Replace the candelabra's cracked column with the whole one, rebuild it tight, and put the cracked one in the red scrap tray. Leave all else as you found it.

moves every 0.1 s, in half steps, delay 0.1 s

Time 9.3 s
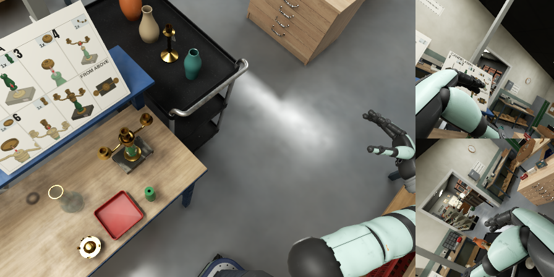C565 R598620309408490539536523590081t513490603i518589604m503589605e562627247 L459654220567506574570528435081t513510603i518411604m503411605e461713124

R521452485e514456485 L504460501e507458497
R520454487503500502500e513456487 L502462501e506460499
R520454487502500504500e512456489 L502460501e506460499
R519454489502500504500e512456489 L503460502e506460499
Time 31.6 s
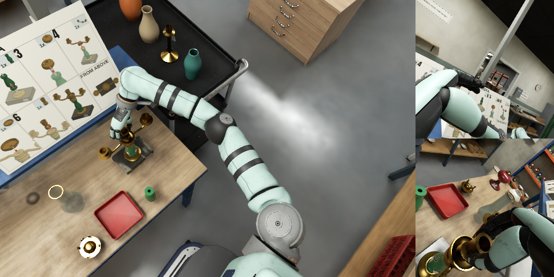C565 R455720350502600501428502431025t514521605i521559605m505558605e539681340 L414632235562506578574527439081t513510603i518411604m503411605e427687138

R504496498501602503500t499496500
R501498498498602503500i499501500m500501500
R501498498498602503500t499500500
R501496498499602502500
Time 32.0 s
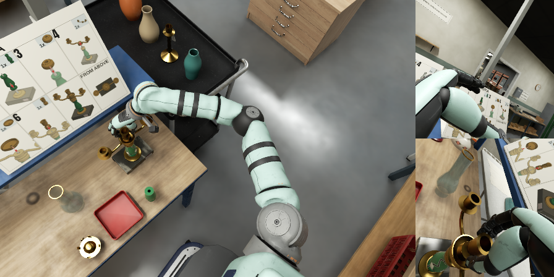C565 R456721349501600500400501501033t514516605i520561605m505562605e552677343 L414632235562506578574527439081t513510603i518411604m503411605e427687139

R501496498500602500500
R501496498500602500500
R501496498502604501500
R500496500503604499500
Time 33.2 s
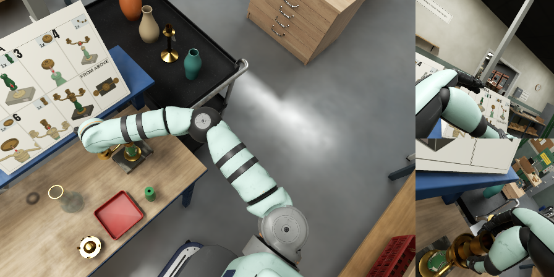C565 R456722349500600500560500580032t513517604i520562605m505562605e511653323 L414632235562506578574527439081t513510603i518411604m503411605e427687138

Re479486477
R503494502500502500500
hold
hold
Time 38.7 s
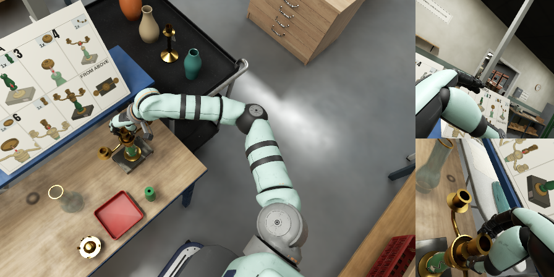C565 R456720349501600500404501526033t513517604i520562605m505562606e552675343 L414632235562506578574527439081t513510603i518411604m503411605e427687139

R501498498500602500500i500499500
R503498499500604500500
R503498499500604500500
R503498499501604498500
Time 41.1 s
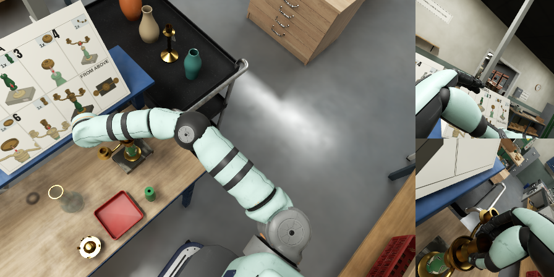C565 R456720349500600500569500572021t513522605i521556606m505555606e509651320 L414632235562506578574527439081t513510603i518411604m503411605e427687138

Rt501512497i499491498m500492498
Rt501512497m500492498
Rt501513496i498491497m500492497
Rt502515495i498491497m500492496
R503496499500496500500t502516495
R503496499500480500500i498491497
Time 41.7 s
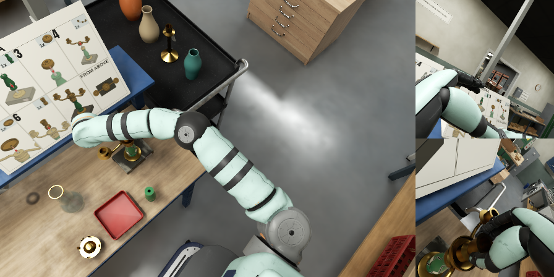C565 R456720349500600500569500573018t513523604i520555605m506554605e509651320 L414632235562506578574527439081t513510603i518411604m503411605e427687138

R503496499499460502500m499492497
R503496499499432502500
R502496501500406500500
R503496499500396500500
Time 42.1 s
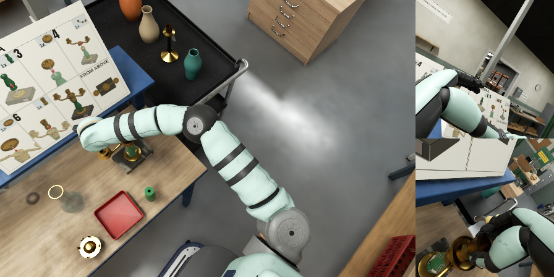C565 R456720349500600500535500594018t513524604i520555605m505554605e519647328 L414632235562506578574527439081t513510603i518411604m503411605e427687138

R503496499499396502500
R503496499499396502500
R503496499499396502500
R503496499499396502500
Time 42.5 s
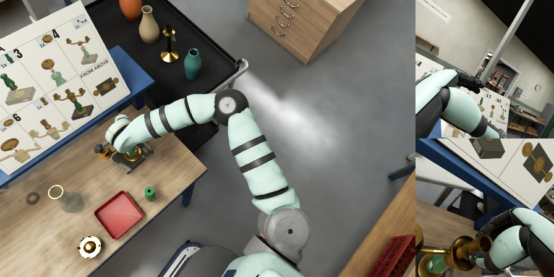C565 R456720349501600500457500590018t514524604i520555605m504554605e538650338 L414632236562506578574527439081t513510603i518411604m503411605e427687138

R503496499499396502500e565518521
R503496499499400502500t499515495
R503496499499404502500
R502496501499404502500e520562510
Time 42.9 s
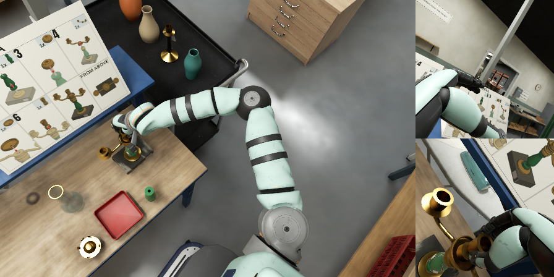C565 R456720349501600500410501543018t514524604i520555605m504554605e547653341 L414632236562506578574527439081t513510603i518411604m503411605e427687138

R502496501499402502500
R502496501497400501500
R503496499497396501500
R501496498497394501500
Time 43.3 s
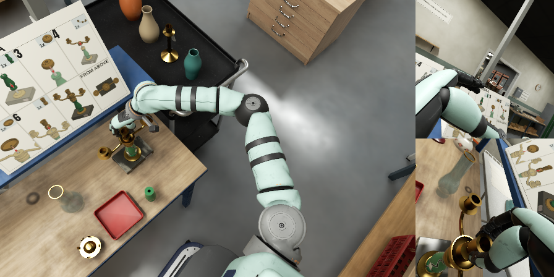C565 R456720349501600501405501470018t514524604i520555605m505553605e547666343 L414632235562506578574527439081t513510603i518411604m503411605e427687138

R501494498497396501500e389542461
R501496498498410499500e380532446
R501496498498428499500
R505498496499456497500t498515495i499490497
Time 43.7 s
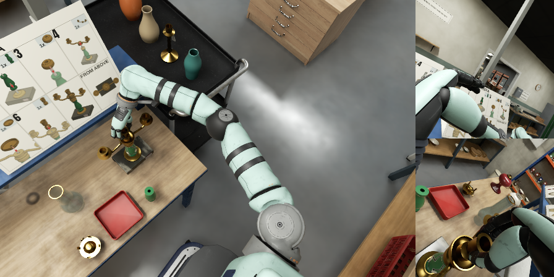C565 R455720350499600500457500410018t514524604i520555605m505554605e521675332 L414632235562506578574527439081t513510603i518411604m503411605e427687138

R506498494501482498500
hold
hold
hold
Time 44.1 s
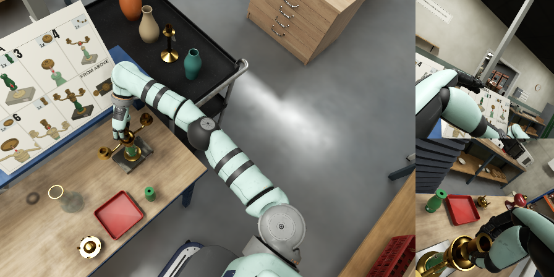C565 R455720350499600500470500405017t514524604i521555605m505553605e518674329 L414632235562506578574527439081t513510603i518411604m503411605e427687138

hold
R505498496498504499500t498509498i499494499m500495499e499510497
R504498498498510499500t500502500i500499500m500499500e512514503
R504498498500528500500t500499500i500501500m500501500
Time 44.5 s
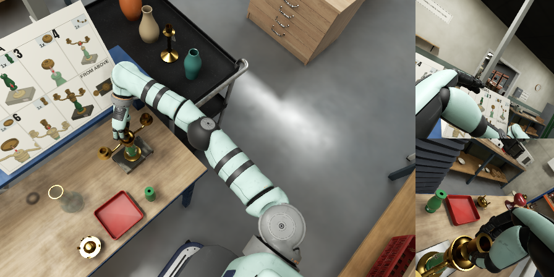C565 R456720349500600500469500405018t513524604i521555605m505554605e518675329 L414632235562506578574527439081t513510603i518411604m503411605e427687138

R504498498500548500500i500502500m500502500e570530539
R504498501500572500500t500499500i500503500m500502500
R504496501500594500500t501499500i500503500m500503500
R506496499499602502500t501495500i500505500m500506500
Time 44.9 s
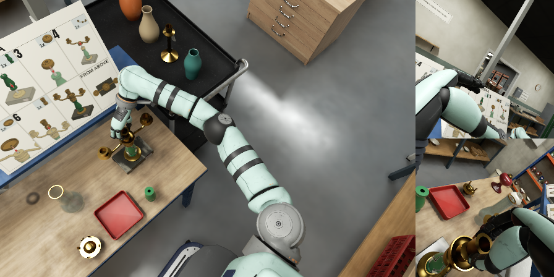C565 R455720350501600501431502428023t513521604i521557606m505556606e538681339 L414632236562506578574527439081t513510603i518411604m503411605e427687138

R505496496498602503500t500496500i499504500
R504498498498602503500
R502498497499602502500m501502500
R501498496499602502500
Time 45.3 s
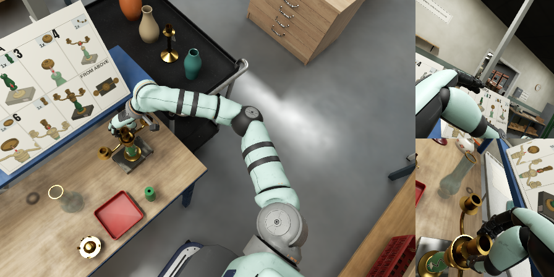C565 R456720350501600501401501488031t513518604i520561606m505561606e550678343 L414632235562506578574527439081t513510603i518411604m503411605e427687138

R499498497499602502500
R501498498499604502500
R503498499500604500500
R503496499501604498500
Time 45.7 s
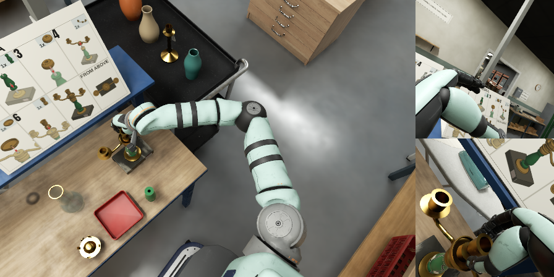C565 R456720349500600499427501568032t513517604i520562606m506562606e546672342 L414632235562506578574527439081t513510603i518411604m503411605e427687139

R501496498501602498500
R501498498501602498500
R501498498502602497500e408472462
R504498498502600497500
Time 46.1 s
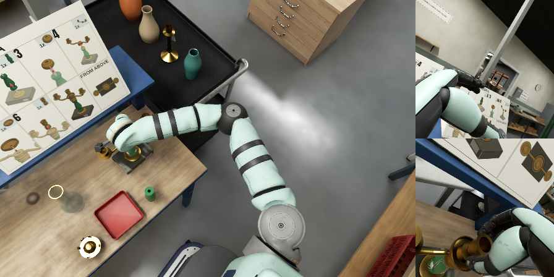C565 R456720349499600499486501599032t513517604i520562606m506562606e534670339 L414632235562506578574527439081t513510603i518411604m503411605e427687138

R504498498499594497500e416456450
R503500495498582496500e414422434
R504494498499568497500e417414422 Le498498503
R503486502503546499500e445446438
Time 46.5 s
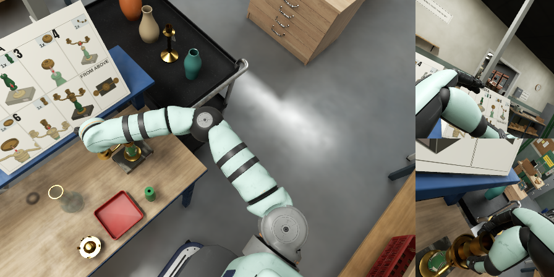C565 R456722349501600499558501582032t513517604i520562606m506562606e512654323 L414632235562506578574527439081t513510603i518411604m503411605e427687138

R502486501502520501500e475480469
hold
hold
hold
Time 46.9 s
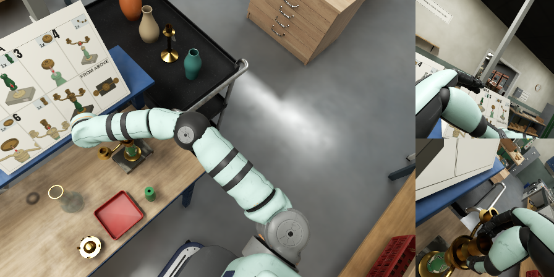C565 R455720349500600500569500572032t513517604i520562606m506562606e509651320 L414632235562506578574527439081t513510603i518411604m503411605e427687138

hold
Rt500503501i500496500m500496500
R503498499t500505501i500494500m500494500
Rt500505500i500494500
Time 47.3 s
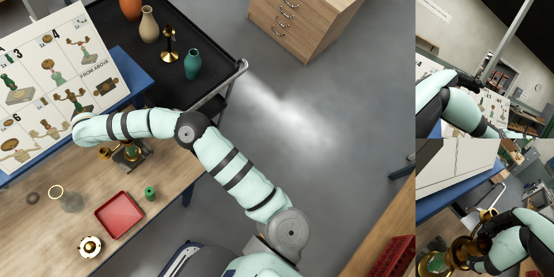C565 R456720349500600500569500572031t513517604i520561606m506561606e509651320 L414632235562506578574527439081t513510603i518411604m503411605e427687138

Rt500506500i500494500m500494500
Rt500506499i500499499m500499499
Rt500501499i500498499m500498499
Rt500507498i499495499m500496498
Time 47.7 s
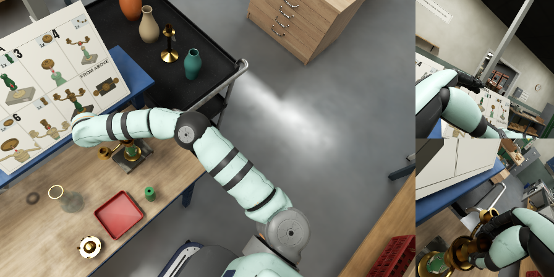C565 R456720349500600500569500572021t513522605i520556606m506556606e509651320 L414632235562506578574527439081t513510603i518411604m503411605e427687138

Rt501513496i499492498m499492497
Rt501518494i499490497m499490496
Rt501517495m499491497
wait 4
R503496499500496500500
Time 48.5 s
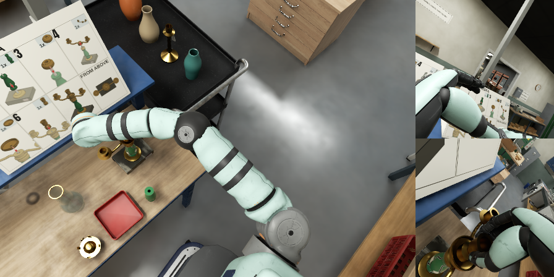C565 R456720349500600500569500572018t513524604i521554605m505555605e509651320 L414632235562506578574527439081t513510603i518411604m503411605e427687138

R503496499500480500500
R503496499502460501500
R504496501502432501500
R504496501499406502500
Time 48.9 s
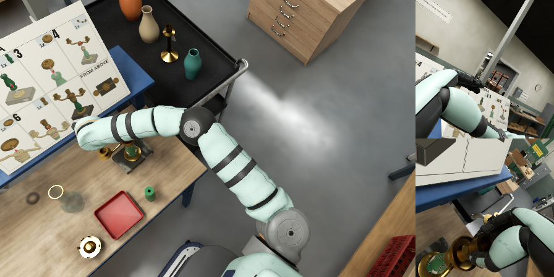C565 R456720349500600501544499590018t513524604i520554605m505555605e515648325 L414632235562506578574527439081t513510603i518411604m503411605e427687138

R504496501499396502500
R504496501500396500500
R503496499500396500500
R503496499499396502500
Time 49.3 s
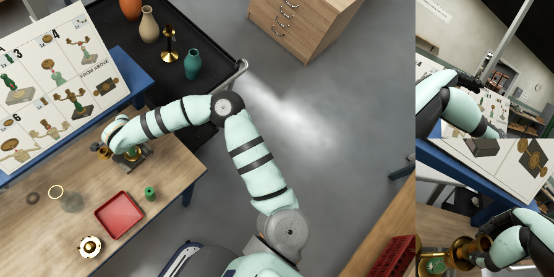C565 R456720349501600500476500597018t513524604i521554605m505555605e528648334 L414632235562506578574527439081t513510603i518411604m503411605e427687138

R503496499499394502500e576518530
R503496499499394502500
R503496499499398502500
R503496502499404502500
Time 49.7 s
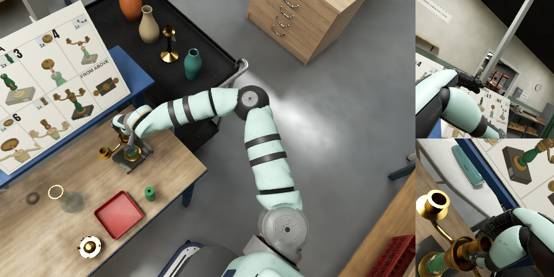C565 R456720349501600500410501543018t513524604i520554605m505555605e547653341 L414632236562506578574527439081t513510603i518411604m503411605e427687138

R502496501499404502500e521566511
R502496501499402502500
R502496501497400501500
R502496501497396501500
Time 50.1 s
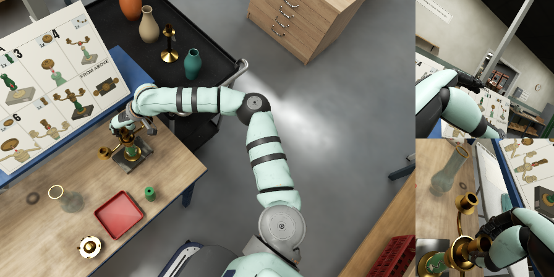C565 R456720349501600501402501480018t514524604i521554605m505555605e549663343 L414632235562506578574527439081t513510603i518411604m503411605e427687138

R500496500497394501500t498517495i498491498
R501496498499396502500e392544461
R501496498499408502500e385532446
R502498497498426499500
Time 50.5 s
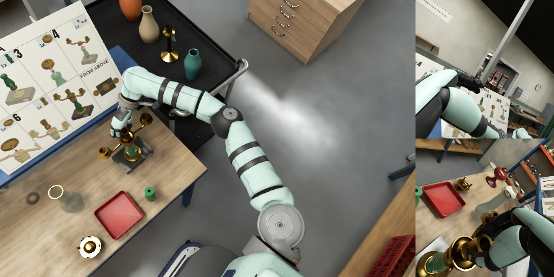C565 R456720350499600501445500417018t514524605i520555606m505555605e534674338 L414632235562506578574527439081t513510603i518411604m503411605e427687138

R503498495499454497500
R503498495
hold
R504498498500500500500
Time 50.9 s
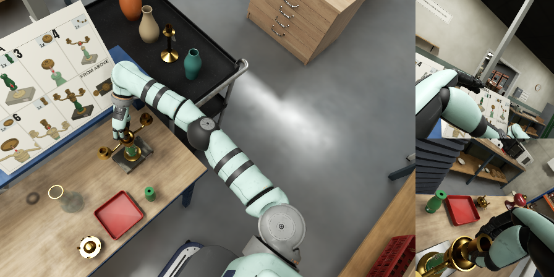C565 R456720350500600500469500405018t514524605i520554606m505555605e517674329 L414632235562506578574527439081t513510603i518411604m503411605e427687138

hold
Rt497516494m501492497
Rt497514495i499492497m500493497
R502498497498502499500t499506498i499497499m500497499e497510493
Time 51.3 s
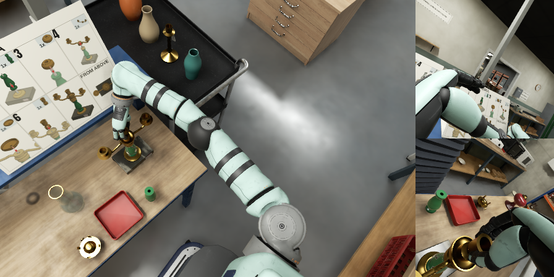C565 R456720350500600500470500405018t514524605i520554606m505555605e517674329 L414632235562506578574527439081t513510603i518411604m503411605e427687138

R502498497498506499500t501500500i500501500m499500500e506514499
R504498498500524500500t501499500i500502500m500501500e535522523
R504498498500544500500t500499500i500502500m500502500
R506498499499570502500t500498500i500502500m500503500
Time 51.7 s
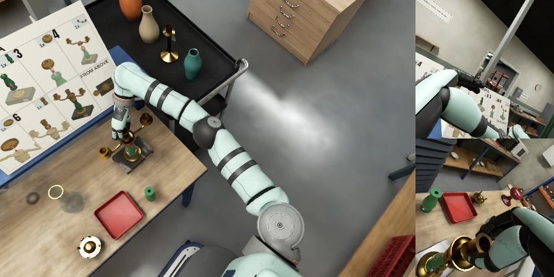C565 R455720349500600501453501412022t514522605i520557605m505556606e526679334 L414632235562506578574527439081t513510603i518411604m503411605e427687138

R506498499497592501500t500496500i500505500m500505500
R506498499497600501500t499495500i500506500m500505500
R504498498499602502500t499496500i500504500
R502498497499602502500t499498500
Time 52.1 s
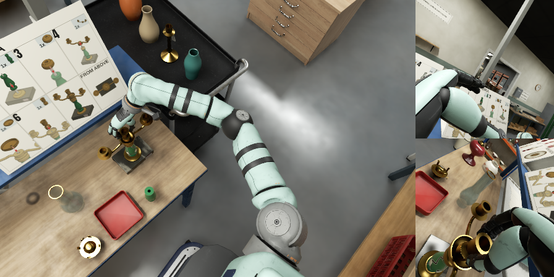C565 R456720350501600501406502465032t514517605i520562606m505561606e546681342 L414632235562506578574527439081t513510603i518411604m503411605e427687138

R502498497498602503500
R502500497498602503500
R502500497499602502500
R501498498500604500500
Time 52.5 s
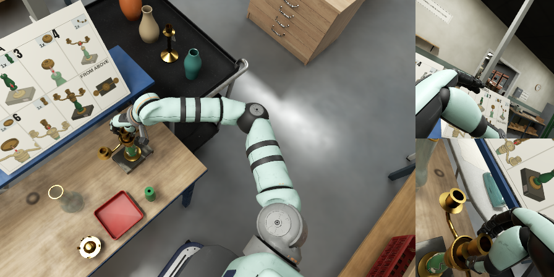C565 R456720349501600500408501540033t513517605i520562606m505562606e552675343 L414632235562506578574527439081t513510603i518411604m503411605e427687138

R500496500500604500500
R502496501500604500500
R503498499501604498500
R501498498501604498500
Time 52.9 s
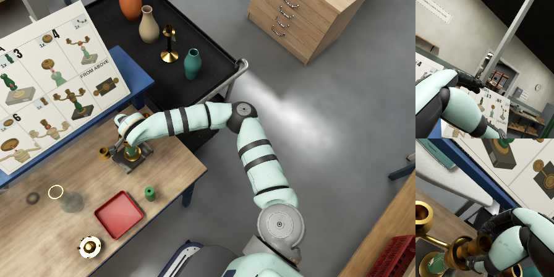C565 R456720349499600499464501593033t513517605i520562606m505562606e539672341 L414632235562506578574527439081t513510603i518411604m503411605e427687138

R501498498501602498500e409468464
R503496499501600496500
R503496499501596496500e411460449
R503500495501584496500e415428437
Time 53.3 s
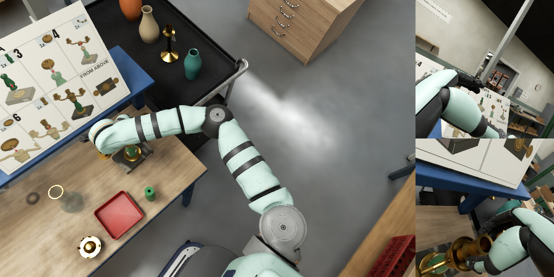C565 R456720349499600499529501596033t513517605i520562606m505562606e526667335 L414632235562506578574527439081t513510603i518411604m503411605e427687138

R505498496499570497500e418412425 Le499502502
R503488502500552500500e435438431
R501484503502524501500e466472461
hold
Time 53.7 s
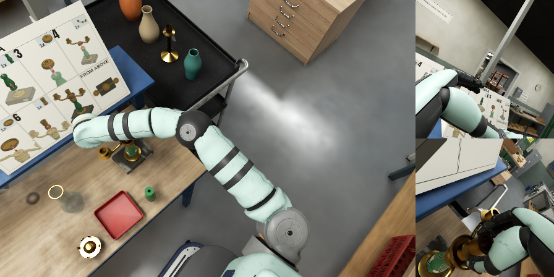C565 R455720349500600500569500572033t513517605i520562606m505562606e509651320 L413632235562506578574527439081t513510603i518411604m503411605e427687138

R503496502500500500500
hold
hold
R504496498t500506500i500494500m500494500
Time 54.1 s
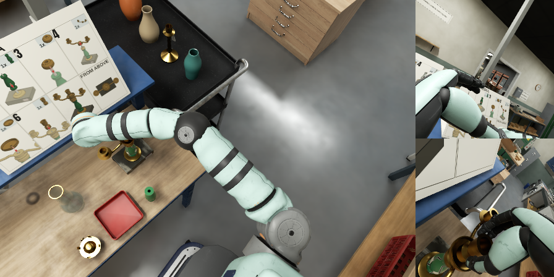C565 R456720349500600500569500572033t513517605i520562606m505562606e509651320 L414632235562506578574527439081t513510603i518411604m503411605e427687138

R504496498
Ri500494500
Rt499505500i500494500m501494500
Rt499504500i499499500m501494500
